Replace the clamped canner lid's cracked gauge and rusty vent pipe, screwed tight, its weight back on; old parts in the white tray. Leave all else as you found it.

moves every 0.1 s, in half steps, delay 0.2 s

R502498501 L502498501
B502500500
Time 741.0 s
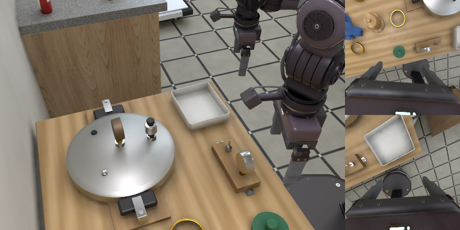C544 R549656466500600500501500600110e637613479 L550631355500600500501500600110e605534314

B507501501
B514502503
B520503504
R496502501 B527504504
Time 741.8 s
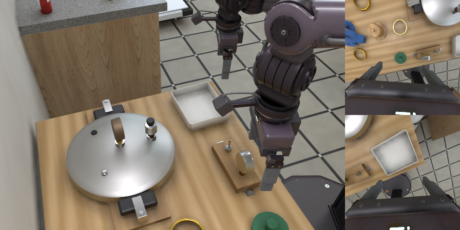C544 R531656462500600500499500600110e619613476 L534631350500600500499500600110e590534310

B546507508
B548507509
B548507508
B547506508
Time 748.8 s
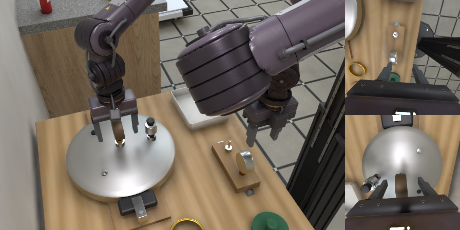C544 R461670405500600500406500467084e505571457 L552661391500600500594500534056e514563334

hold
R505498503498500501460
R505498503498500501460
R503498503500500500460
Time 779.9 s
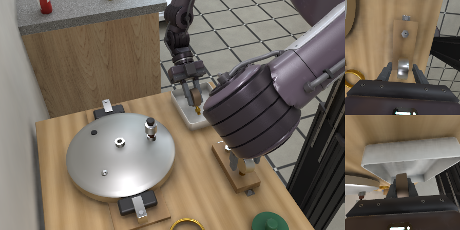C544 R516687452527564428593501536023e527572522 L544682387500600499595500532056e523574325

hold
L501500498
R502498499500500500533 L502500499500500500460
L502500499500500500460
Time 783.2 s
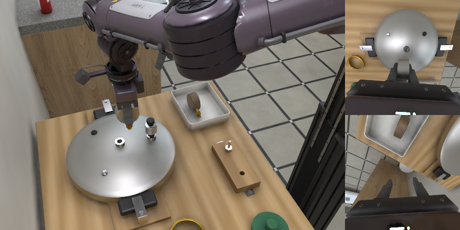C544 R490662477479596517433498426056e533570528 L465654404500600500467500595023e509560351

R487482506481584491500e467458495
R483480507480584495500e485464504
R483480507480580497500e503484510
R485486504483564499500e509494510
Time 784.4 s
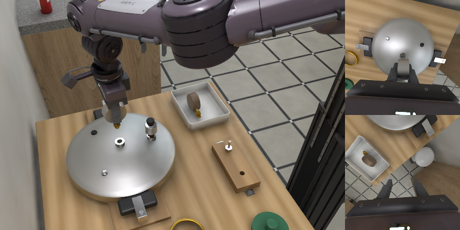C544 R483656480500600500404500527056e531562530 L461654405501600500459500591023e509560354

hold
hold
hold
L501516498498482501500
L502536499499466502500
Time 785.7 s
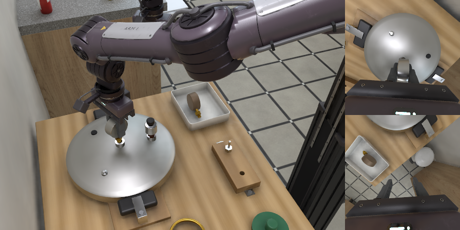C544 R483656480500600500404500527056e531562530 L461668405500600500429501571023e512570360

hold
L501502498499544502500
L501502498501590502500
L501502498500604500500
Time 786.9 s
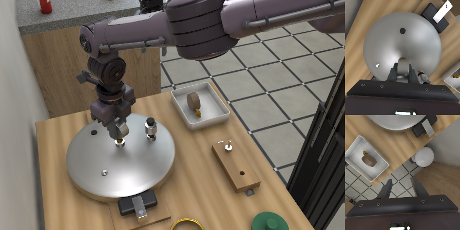C544 R483656480500600500404500527056e531562530 L461669405500600500575500566023e509561362

L501502498502604499500
L501502498502604499500e499494511
L501502498502606499500e503506503
L501502496502606499500
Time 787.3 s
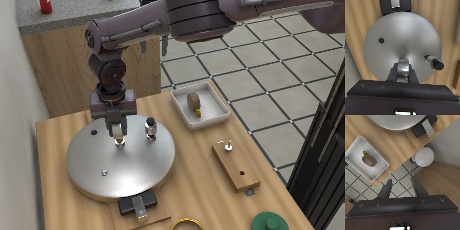C544 R483656480500600500404500527056e531562530 L461669405500600500600500503023e508557364

L501502496502606499500e500504508
L501502496502606499500e503510503
L501502498502604499500e500510508
L501502498500604500500e501508510
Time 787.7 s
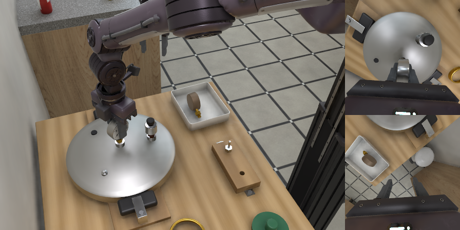C544 R483656480500600500404500527056e531562530 L461669405500600500564500423023e508557364

L501502498500606500500e501508510
L501502498499606498500e504506513
L501502498499606498500e504506513
L501502498499606498500e505508511
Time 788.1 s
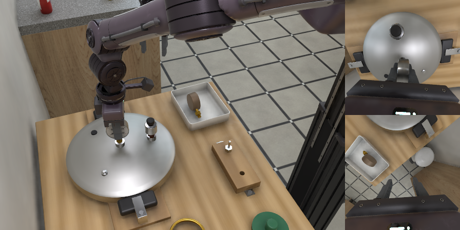C544 R483656480500600500404500527056e531562530 L461669405500600500490500400023e508557364

L501502498499606498500e503508512
L501502498500604500500e501506510
L501502498500606500500e500504513
L501502498500606500500e500506513
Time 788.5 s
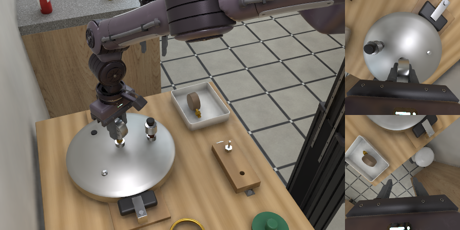C544 R483656480500600500404500527056e531562530 L461669405500600500422500438023e508557364

L501502498500606500500e501508510
L501502498500606500500
L501502498500606500500
L502502499500606500500
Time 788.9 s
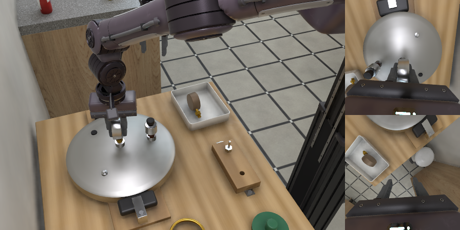C544 R483656480500600500404500527056e531562530 L461669405500600500400500503023e508557364

L501502498500598500500e499488519
L501502498500560500500
L503502497500522500500
hold
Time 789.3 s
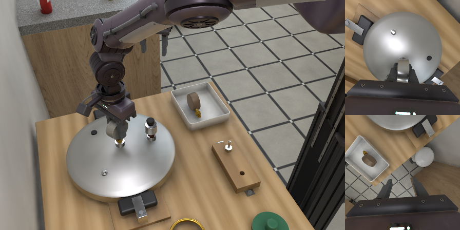C544 R483656480500600500404500527056e531562530 L461669405500600500434500575023e507552367

hold
L503502497500500500540
L503502497500500500540
L503502497500500500540
L503502497500500500540
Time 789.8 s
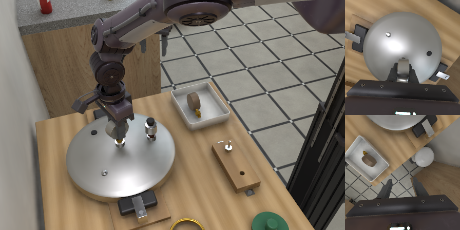C544 R483656480500600500404500527056e531562530 L461669405500600500438500578023e507552367

L503502497500500500540
L503498497500500500529
hold
hold
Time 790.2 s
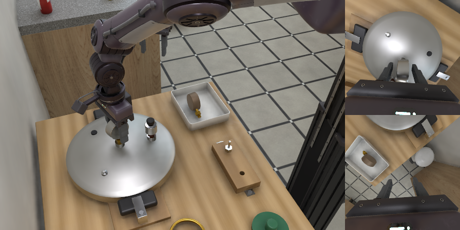C544 R483656480500600500404500527056e531562530 L461670405500600500438500578064e507552367

L503498497500492500500
L503498497500454500500
L503498497500412500500
L503498497500394500500
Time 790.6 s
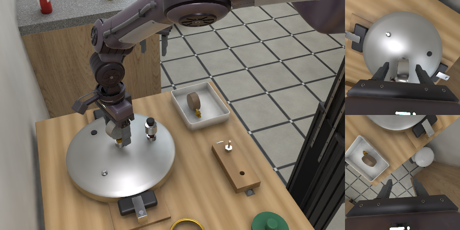C544 R483656480500600500404500527056e531562530 L461670405500600500432500574073e507553366

L503500497500392500500
L504500499500392500500
L504498499498390501500
L503496497498392501500
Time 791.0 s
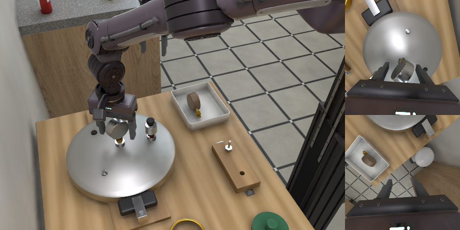C544 R483656480500600500404500527056e531562530 L461670405500600500400500503073e508559363

L506498498500392500500
L505498496500392500500
L503498497500392500500
L504498499501392502500
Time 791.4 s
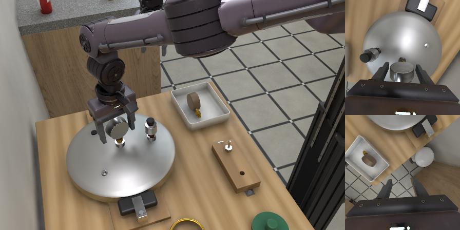C544 R483656480500600500404500527056e531562530 L461670405501600500431500427073e510565362

L504498499500392500500
L503498497500392500500
L504498499500392500500
L504498499500392500500
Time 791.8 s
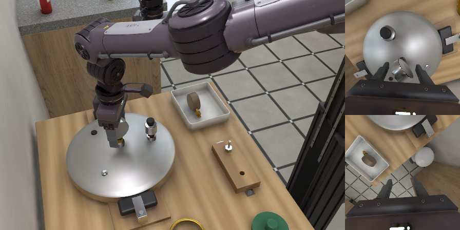C544 R483656480500600500404500527056e531562530 L461669405501600500508500400073e512569360

L503498497500390500500
L505498496500390500500
L503498497500392500500
L504498499500392500500
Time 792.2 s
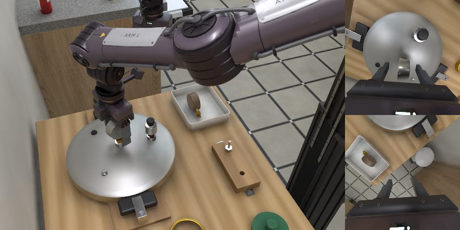C544 R483656480500600500404500527056e531562530 L461669405500600501580500439073e514574359

L504498499500392500500
L504496499500392500500
L503496497500392500500
L504498499500392500500
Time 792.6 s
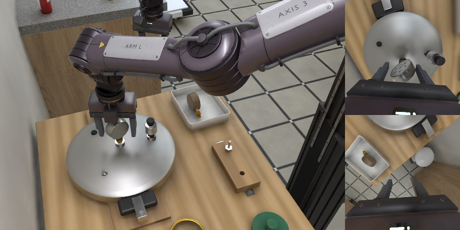C544 R483656480500600500404500527056e531562530 L461669405500600501598500518073e516578359

L504498499500392500500
L504498499500392500500
L503498497500390500500
L503498497500390500500
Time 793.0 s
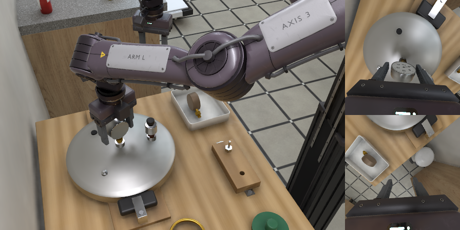C544 R483656480500600500404500527056e531562530 L461669405500600500561500579073e518581359

L504498499500392500500
L504498499500392500500e507510510
L504496499500400500500
L503496497500438500500
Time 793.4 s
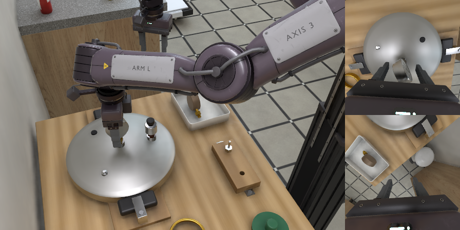C544 R483656480500600500404500527056e531562530 L461669405500600500472500596073e522586361

L503498497
L503500497501498502500
hold
L503498497500500500500
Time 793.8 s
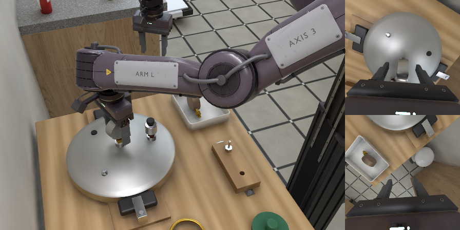C544 R483656480500600500404500527056e531562530 L461669405500600500438500578073e523588361

hold
hold
L504498499500500500460
L504498499500500500460
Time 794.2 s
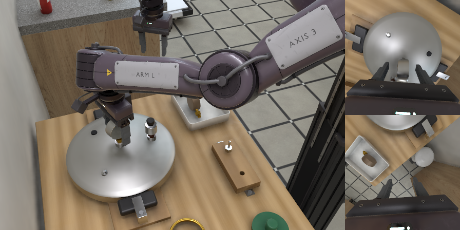C544 R483656480500600500404500527056e531562530 L461669405500600500438500578073e523588361

L503498497500500500460
L503498497500500500460
L503498497500500500460
L504498499501500502460
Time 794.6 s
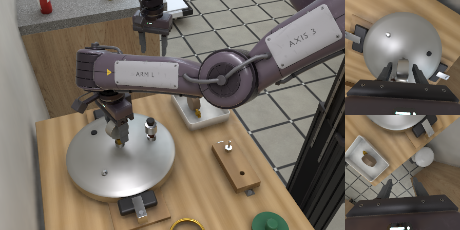C544 R483656480500600500404500527056e531562530 L461669405500600499438501578041e523588361

hold
hold
L504498499500508500500
L504498499500546500500
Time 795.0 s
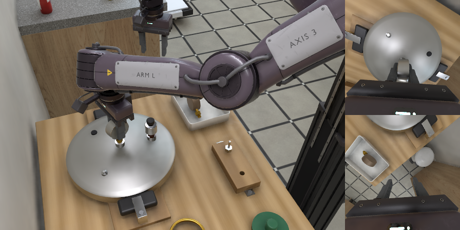C544 R483656480500600500404500527056e531562530 L461669405500600499438500578023e523588361

L504498499500588500500
L504498499500606500500
L504498499500608500500
L504498499500608500500
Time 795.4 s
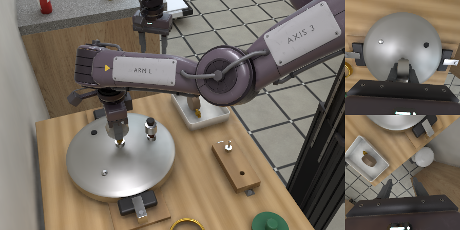C544 R483656480500600500404500527056e531562530 L461669405499600500489500599023e521585360

L503498497500610500500
L503498497500610500500
L503498497500608500500
L503498497500608500500
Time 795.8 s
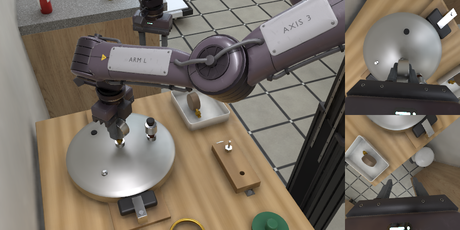C544 R483656480500600500404500527056e531562530 L461669405499600500567500575023e518581359

L503498495500610500500
L503498495500608500500
L503498495500608500500
L501498496500608500500
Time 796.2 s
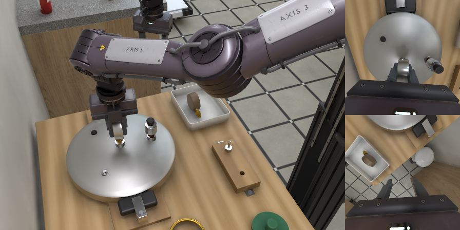C544 R483656480500600500404500527056e531562530 L461669405500600501599500511023e516578359

L501498496500608500500
L501498496500610500500
L501498496500610500500e487472514
L499498496500608500500
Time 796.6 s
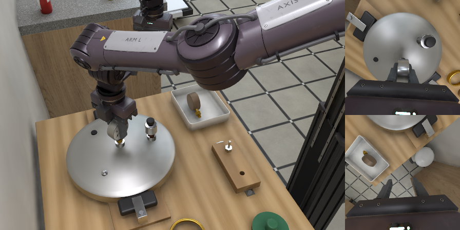C544 R483656480500600500404500527056e531562530 L461669405501600501568500426023e514573360

L499498496500608500500
L499498496500608500500
L499498496500608500500
L499498498501610502500
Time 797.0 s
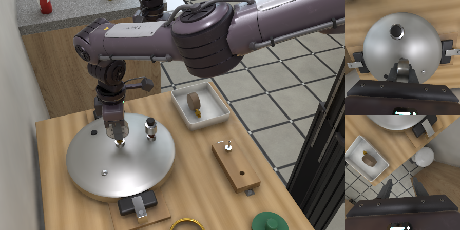C544 R483656480500600500404500527056e531562530 L461669405501600500491500400023e511568361

L499498498500610500500
L499498498500608500500
L500498500500608500500
L500498500500610500500
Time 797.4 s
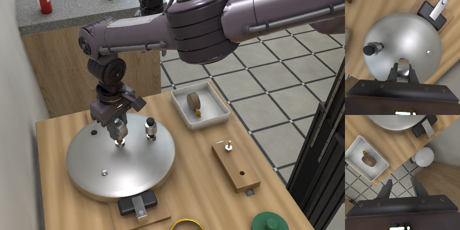C544 R483656480500600500404500527056e531562530 L461669405501600499420500440023e509563362

L500498500502610499500
L500498500502610499500
L502498499500608500500
L502498499500608500500
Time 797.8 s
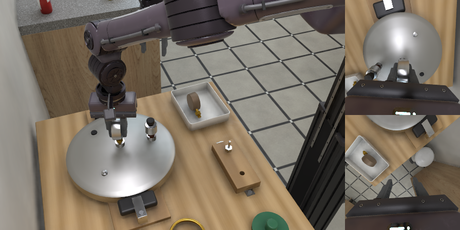C544 R483656480500600500404500527056e531562530 L461670404500600499400500510023e508559363

L502498499500602500500
L504498499500562500500
L504498499500522500500
hold
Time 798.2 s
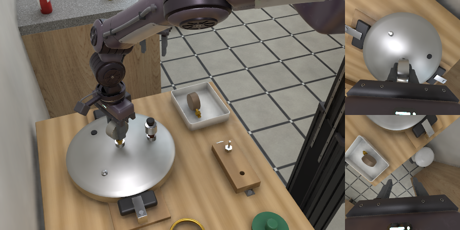C544 R483656480500600500404500527056e531562530 L461670405499600499436500577023e507552366

hold
L504498499500498500540
L504498499500498500540
L504498499500500500540
L504498499500500500540
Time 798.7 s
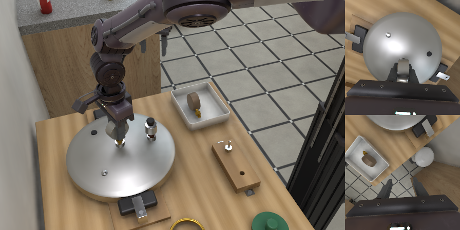C544 R483656480500600500404500527056e531562530 L461670405499600499438500578023e507552366

L504498499500500500540
L503498497500500500540
L503498497500500500526
hold
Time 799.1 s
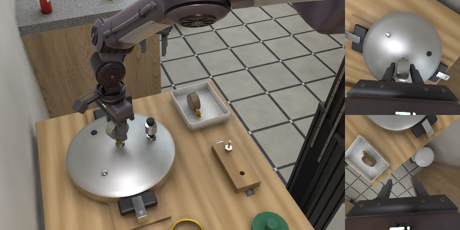C544 R483656480500600500404500527056e531562530 L461670405499600499438500578055e507552366

hold
hold
hold
hold
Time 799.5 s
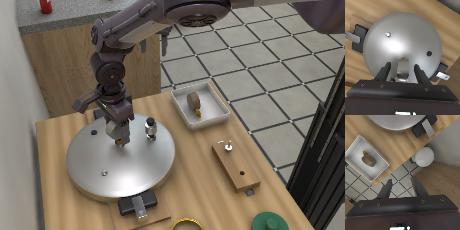C544 R483656480500600500404500527056e531562530 L461670405499600499438500578072e507552366

L503498497500492500500
L503498497500454500500
L503498497500412500500
L503498497500394500500
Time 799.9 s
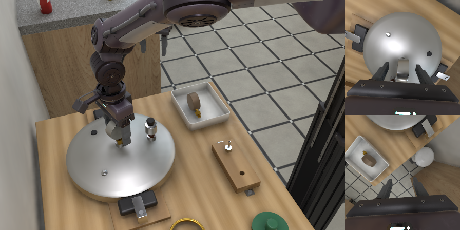C544 R483656480500600500404500527056e531562530 L461669405500600499436500577073e507552366

L503500497500392500500
L503500497500392500500
L504498499501392502500
L504498499501392502500
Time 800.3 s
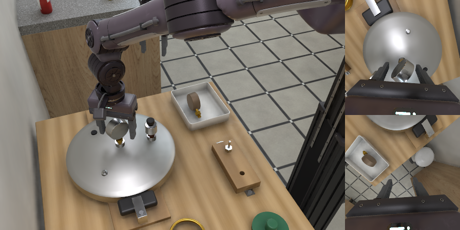C544 R483656480500600500404500527056e531562530 L461670405500600499401501513073e508558364

L505498496500392500500
L505498496500392500500
L503498497500392500500
L503498497500392500500
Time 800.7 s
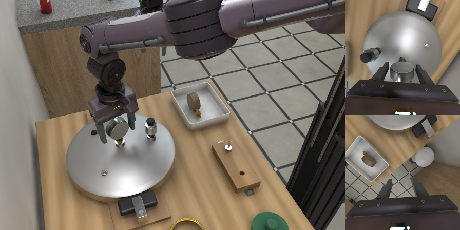C544 R483656480500600500404500527056e531562530 L461670405500600500424500435073e510564362

L504498499500392500500
L504498499500390500500
L504498499500390500500
L506498498500392500500
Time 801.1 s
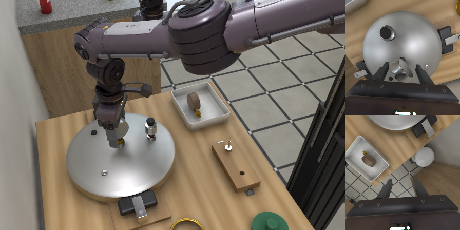C544 R483656480500600500404500527056e531562530 L461670405501600500508500400073e512570360

L503498497500392500500
L503498497500392500500
L503498497500392500500
L504498499500392500500
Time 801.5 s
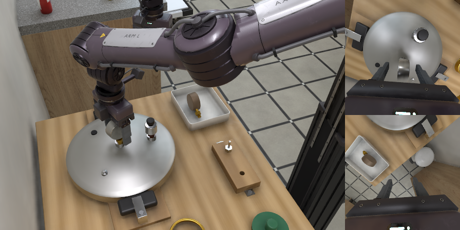C544 R483656480500600500404500527056e531562530 L461669405501600501579500439073e514574359

L504498499500392500500
L504498499500392500500
L503498497500392500500
L504498499500392500500
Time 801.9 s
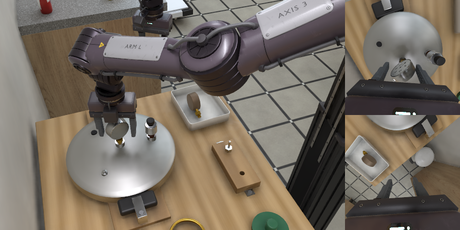C544 R483656480500600500404500527056e531562530 L461669405500600501598500518073e516578359

L503498497500390500500
L504498499500392500500
L504498499500392500500
L503498497500392500500
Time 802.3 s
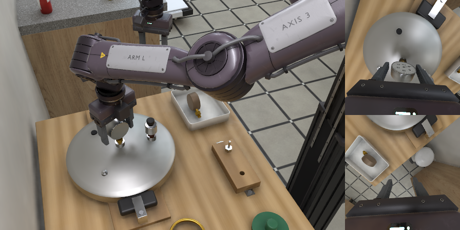C544 R483656480500600500404500527056e531562530 L461670405500600500552500585073e519583359

L503498497500392500500e507510510
L504498499500392500500
L504498499500398500500
L504498499500438500500
